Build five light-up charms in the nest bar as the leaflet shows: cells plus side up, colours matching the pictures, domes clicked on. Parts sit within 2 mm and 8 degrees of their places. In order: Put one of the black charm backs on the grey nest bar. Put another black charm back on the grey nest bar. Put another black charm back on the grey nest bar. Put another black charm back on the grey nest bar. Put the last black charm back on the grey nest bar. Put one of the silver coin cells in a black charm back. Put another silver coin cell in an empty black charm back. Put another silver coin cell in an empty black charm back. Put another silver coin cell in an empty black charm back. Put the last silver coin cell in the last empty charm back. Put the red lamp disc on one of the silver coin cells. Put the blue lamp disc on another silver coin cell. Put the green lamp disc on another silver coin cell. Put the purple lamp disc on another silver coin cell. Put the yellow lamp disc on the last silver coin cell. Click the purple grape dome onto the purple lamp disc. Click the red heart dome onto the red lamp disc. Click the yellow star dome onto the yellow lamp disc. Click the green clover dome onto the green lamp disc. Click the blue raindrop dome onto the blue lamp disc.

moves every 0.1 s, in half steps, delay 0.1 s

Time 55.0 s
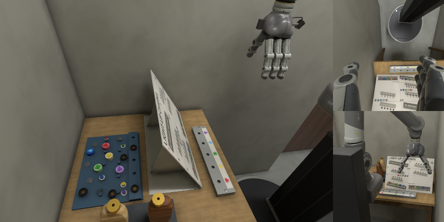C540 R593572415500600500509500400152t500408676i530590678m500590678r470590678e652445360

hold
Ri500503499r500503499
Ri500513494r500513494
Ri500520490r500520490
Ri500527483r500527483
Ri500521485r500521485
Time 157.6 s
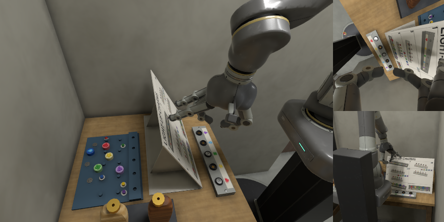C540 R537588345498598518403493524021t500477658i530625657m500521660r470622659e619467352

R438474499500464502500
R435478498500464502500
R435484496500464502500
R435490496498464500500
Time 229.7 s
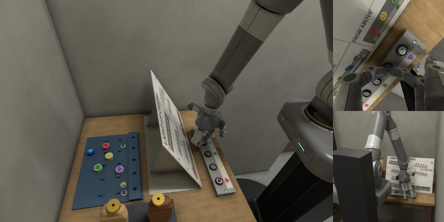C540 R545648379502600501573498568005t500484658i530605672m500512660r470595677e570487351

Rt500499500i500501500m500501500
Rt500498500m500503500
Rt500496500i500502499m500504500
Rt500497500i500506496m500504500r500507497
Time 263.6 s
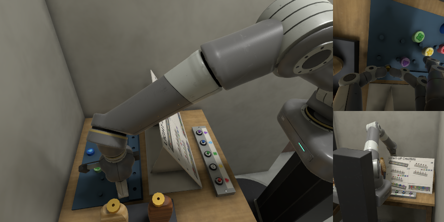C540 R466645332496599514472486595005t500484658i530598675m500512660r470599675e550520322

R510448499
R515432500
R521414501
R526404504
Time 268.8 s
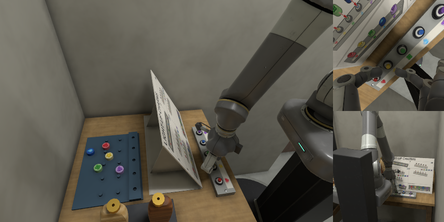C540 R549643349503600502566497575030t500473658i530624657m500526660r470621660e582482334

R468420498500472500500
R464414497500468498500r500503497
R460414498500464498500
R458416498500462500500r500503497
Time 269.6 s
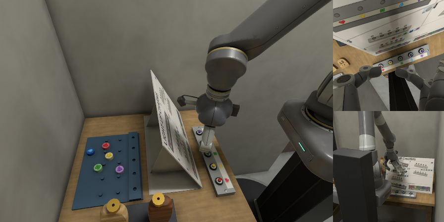C540 R533607348501600503523497597032t500471658i530624657m500526660r470618662e605471343

R445436495500462500500r500503497
R441440494498462500500
R439446495498464499500r500505496
R433454496500464498500
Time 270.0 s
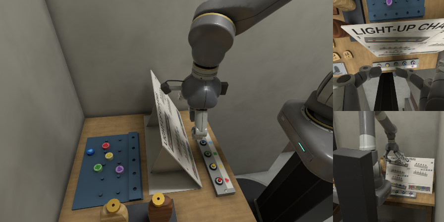C540 R519591347500600502490498600032t500471658i530624657m500526660r470616665e603471344

R429462495500464500500r500506495
R424472494498464500500r500505496
R423482497498464500500r500504496
R421498497500464500500r500503497
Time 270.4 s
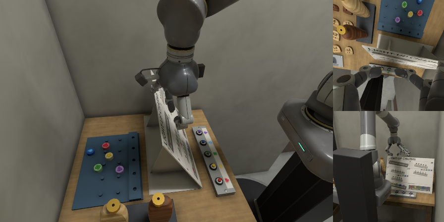C540 R505584346500600502466498594032t500471658i530624657m500526660r470622660e595474341

R421512497500466500500
R425524496498466500500
R427536498499464502500
R434548500499464502500
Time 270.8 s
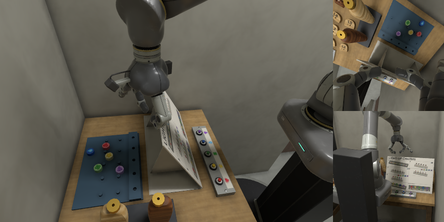C540 R488586345501600502441499581032t500471658i530624657m500526660r470624657e580482339

R440556499499464502500
R444564500499464502500
R451570500499466502500
R455578501499466502500
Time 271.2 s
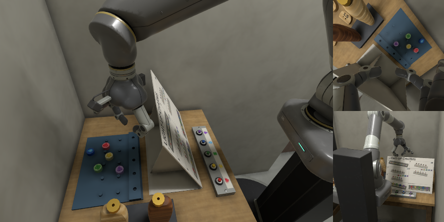C540 R473600345501600501419500558032t500471658i530624657m500526660r470624657e562495340

R461582500499464502500
R465586499499464502500
R469592500499464502500
R475596498500466502500
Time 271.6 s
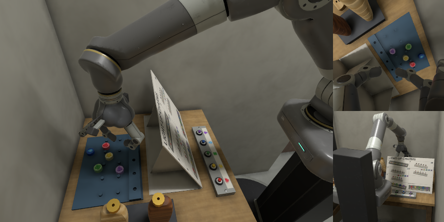C540 R464618345501600500406500533032t500471658i530624657m500526660r470624657e551508342

R481594499500468502500
R487582497499474502500
R494568500499480502500
R498548499
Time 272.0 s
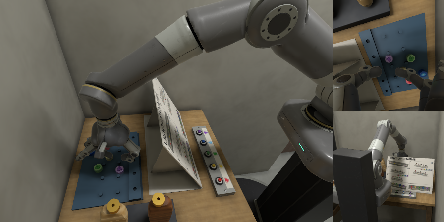C540 R460638345501600500401501511032t500471658i530624657m500526660r470624657e544519344

R500532500500498502500
R500514500
R502504500
hold
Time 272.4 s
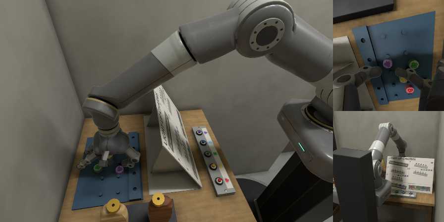C540 R459644345500600500400500508032t500471658i530624657m500526660r470624657e543522344

hold
R500508500
R500514500
R502520500
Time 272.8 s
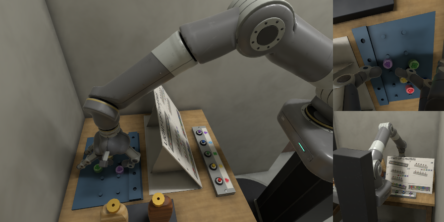C540 R460644345500600500400500508032t500471658i530624657m500526660r470624657e543522344

R502522500e494514491
R502524501
R500520500
R500516500
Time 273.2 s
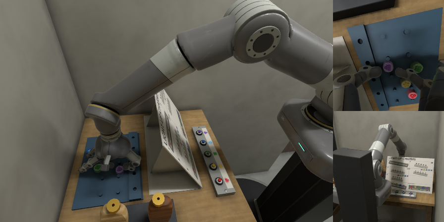C540 R460649345500600500400500508032t500471658i530624657m500526660r470624657e542525343

R500510500
R500504500
hold
Rt500504500m500496500
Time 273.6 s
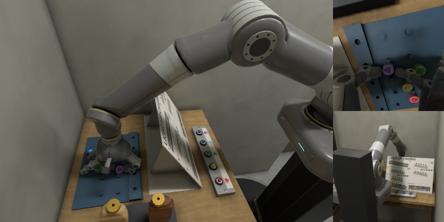C540 R460652345500600500400500508032t500471658i530624657m500526660r470624657e541526343

Rt500505500m500495500
Rm500495500
Rt500503500m500495500
Rt500499500m500498499
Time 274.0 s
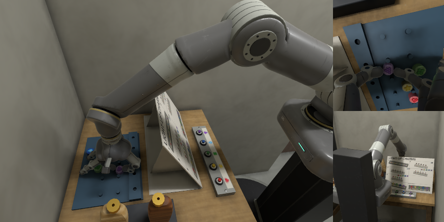C540 R460652345500600500400500508024t500475658i530624657m500522660r470624657e541526343

Rt500501498i500498502m500495497r500496503
R500500500i500496504r500493506
R500492500t500503499i500495504m500495499r500493506
R500484500i500496504r500494505
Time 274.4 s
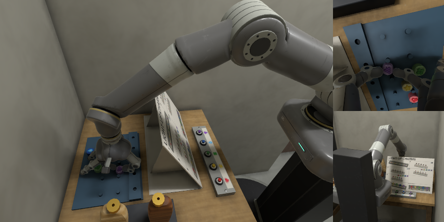C540 R460651345500600500400500508023t500475657i530621661m500520659r470619662e541526343

R500474500t500504499i500495504m500495499r500493505
R500470500t500505498i500493505m500493497r500494504
R500472500t500506498m500492497r500494504
R500480500i500494504m500491496r500493504
